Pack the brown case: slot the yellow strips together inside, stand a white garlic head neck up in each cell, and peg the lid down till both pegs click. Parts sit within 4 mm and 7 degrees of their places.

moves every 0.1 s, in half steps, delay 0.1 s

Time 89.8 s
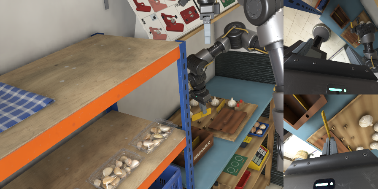C527 R552714590516598507460500592002e593617600 L549593526500600500516500599110e577551454

R470500445500542500500e468504472
R470500445500542500500e467504470
R470500445500540500500e469498468
R470500445500540500500e471500469
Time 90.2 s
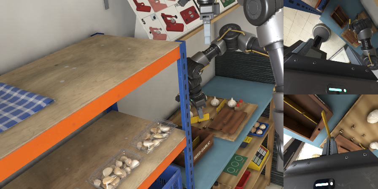C527 R547714580518598503484500599002e586618594 L549592525500600500516500599110e577551454

R470498445500540500500
R470498445498540500500
R468500445498540500500
R471500447500540500500e476506472
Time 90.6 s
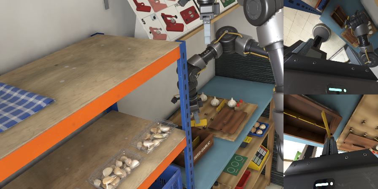C527 R541713570518598498511500599002e581620589 L549592525500600500516500599110e577551454

R470500445500542500500e475500468
R470500445500540502500e478500470
R470500443500540500500
R470502445500540500500
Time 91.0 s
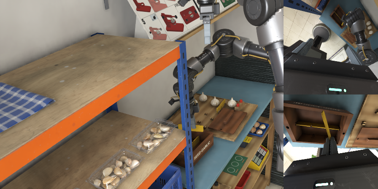C527 R535714559516598493537500593002e576620583 L549592525500600500516500599110e577551454

R468502443500540500500
R468506445500538500500
R473512448500528500500
R478518460
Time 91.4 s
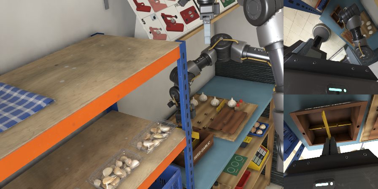C527 R529715547514598489562500579002e572624577 L549592526500600500516500599110e577551454

R487514476500504502500
hold
R500500498
hold
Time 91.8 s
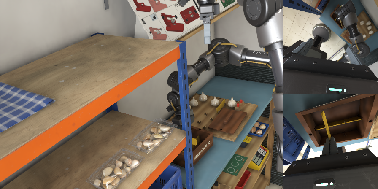C527 R527717544513598489563500578002e571626575 L549592525500600500516500599110e577551454

hold
R500520500
R500540500500502500500
R502556500
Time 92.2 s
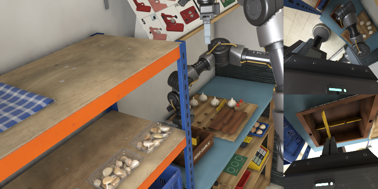C527 R527719544513598489563500578002e570629574 L549592525500600500516500599110e577551454

R500558500
R500554500
R500550500
R500542500
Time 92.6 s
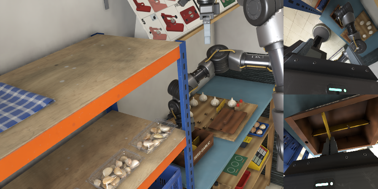C527 R527729544513598489564500577002e569636573 L549593526500600500516500599110e577551454

R500538500
R500524500
hold
hold
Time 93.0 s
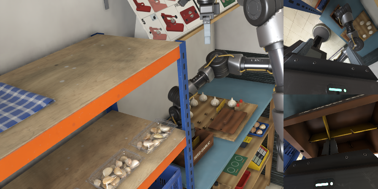C527 R527736544513599489564500577002e569639573 L549592525500600500516500599110e577551454

R502500500500500498516
hold
hold
hold
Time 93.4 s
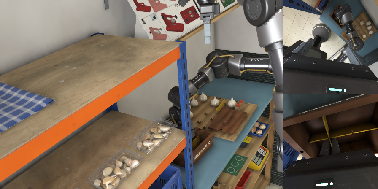C527 R527736544514598489564500577018e569640572 L549593525500600500516500599110e577551454

R500496500
R500478500
R500456500
R501432504
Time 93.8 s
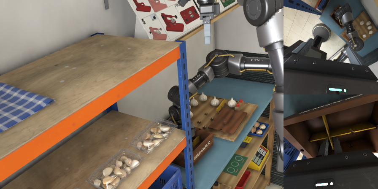C527 R527730544514598489564500577018e569637573 L549593526500600500516500599110e577551454

R507420513500502500500
R519426535500512502500
R536444558502524502500e547456568
R548468578502534502500
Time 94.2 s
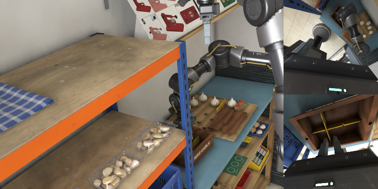C527 R530719550512599489569500572018e574628581 L549592525500600500516500599110e577551454

R552480587502538502500
R553494589502540502500
R553496589505542503500
R553500589505542503500
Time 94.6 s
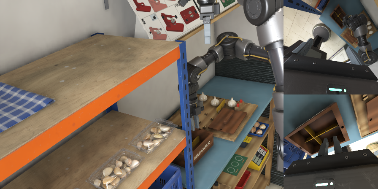C527 R542716569506599488587500548018e588626598 L549593526500600500516500599110e577551454

R553500589504542501500
R553500591504540501500e572496553
R553500591504540501500e570482545
R553500591506540501500e572478541
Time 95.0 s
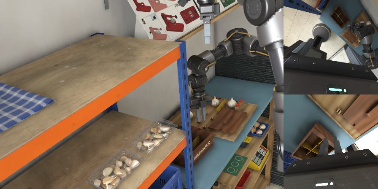C527 R552716587502599490597500523018e603626609 L549592526500600500516500599110e577551454

R555500589506542499500
R555500589506542499500
R555498591504542499500
R555500591504542501500
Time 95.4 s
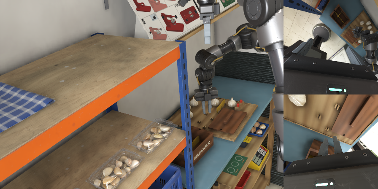C527 R562716604500600493600500495018e617625616 L549592525500600500516500599110e577552454

R553500591506540501500
R553500589506540499500e557500519
R553500589505540497500e552500516
R553502589505542497500e548500513
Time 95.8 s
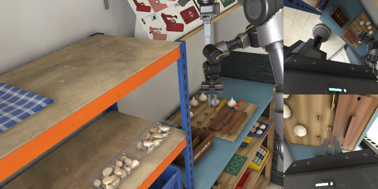C527 R573716621499600496595500468018e629625620 L549592526500600500516500599110e577551454

R555506589505540497500
R553512589506540499500
R550520584504536499500
R537530562504524499500
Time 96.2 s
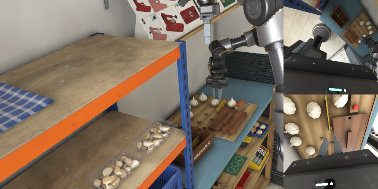C527 R582718636499600499585500447018e637628622 L549592526500600500516500599110e577551454

R524534538502512498500
R509524516
hold
R498500498
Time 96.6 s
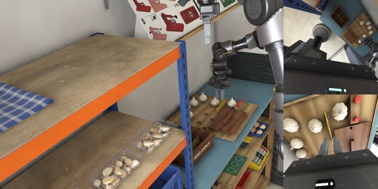C527 R585723641501600499582499443018e637631623 L549593526500600500516500599110e577551454

hold
hold
R500500500
R500502500
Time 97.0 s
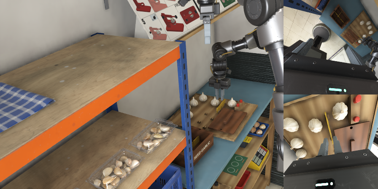C527 R585723641500600500582499443018e637631623 L549592526500600500516500599110e577551454

R500514500
R500530500
R502548498
R502556500
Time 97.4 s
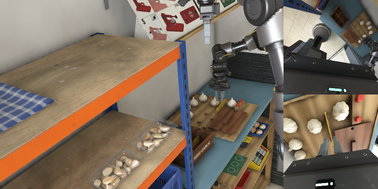C527 R585728641501600500582499443018e636633623 L549592525500600500516500599110e577551454

R500548500500500502500
R498534500
R500516498
hold
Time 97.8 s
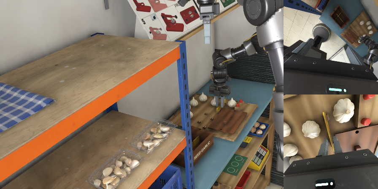C527 R585736641500600500582500443018e636638623 L549593526500600500516500599110e577551454

hold
R500500500500500500482
hold
R500500500
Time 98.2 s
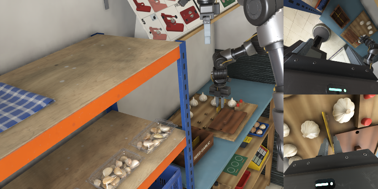C527 R585736641500600500582500443015e636638623 L549592525500600500516500599110e577551454

hold
hold
hold
R500496500
R500480500
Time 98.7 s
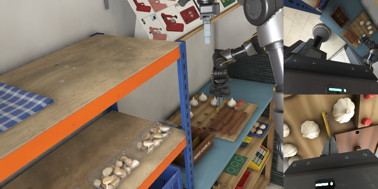C527 R585736641500600500582500443002e636638623 L549592525500600500516500599110e577551454

R500458500e509472502
R497430496e513458502
R496414489e512450500
R484416471500488500500
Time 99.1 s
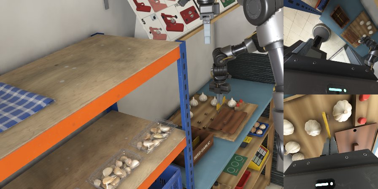C527 R584727641499600500582501443002e638631623 L549593526500600500516500599110e577551454

R474432452500476498500
R463456436500466498500
R459474429500462498500
R456490423500460500500
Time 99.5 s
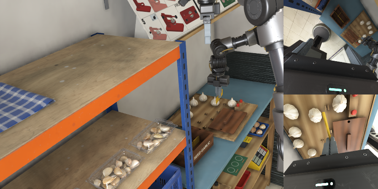C527 R579715632500600500590500457002e635625622 L549592525500600500516500599110e577551454

R455496421500458500500
R455498421498458500500
R457498421500458500500e452490485
R457500421500460500500e447490482
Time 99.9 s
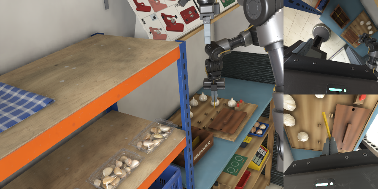C527 R571714617500600500599500483002e626624619 L549592526500600500516500599110e577551454

R455500421500458500500e447486480
R455500421498458500500
R456500423498460500500
R458500423500460500500
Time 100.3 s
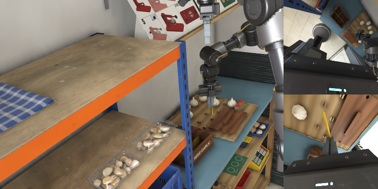C527 R562714602500600500599500511002e616622615 L549593525500600500516500599110e577551454

R458500423500460500500
R456498423500458500500
R455498421498458500500
R455500421500458500500
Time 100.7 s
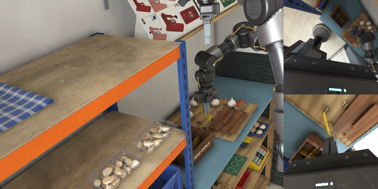C527 R554714587500600500593500538002e604621609 L549592526500600500516500599110e577551454

R458500423500460500500e440492457
R458500423500460500500e439490451
R455500421498460500500e441492449
R455502421500460500500
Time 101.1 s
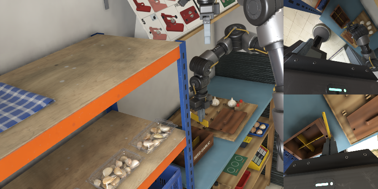C527 R545714570500600500577500564002e592620599 L549593525500600500516500599110e577551454

R456506423500462502500
R464512436500474502500
R474518454498488500500
R487514476
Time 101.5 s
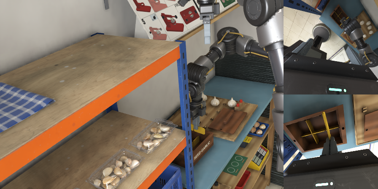C527 R538715558500600500564500577002e582621590 L549592525500600500516500599110e577551454

hold
R500500500500500502500
hold
hold
